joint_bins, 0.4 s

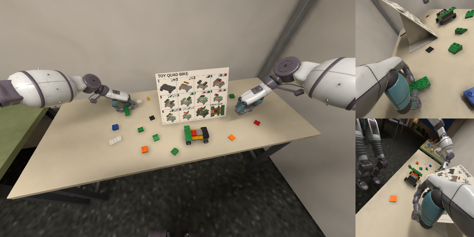R joints 117 59 -100 92 126 -70 -83, 682 -290 128, 1 0 -100, -27 96 0, 0, tips 23 50 131, 30 65 134, 9 55 79. L joints 114 64 -110 84 127 -41 -65, 739 416 16, 1 0 -100, -48 88 0, 13, tips 25 -34 134, 27 -80 135, 9 -54 88. Torso joints 418. Base. Head 6 51. Camera 219 8 604, 63 7 -77, 11 -99 0

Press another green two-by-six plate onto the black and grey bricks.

128 128 128 128 128 128 128 0 128 132 127 128 124 126 128 128 132 148 134 122 142 120 121 145 0 128 125 127 128 130 127 128 128 127 127 128 128 128 128 128
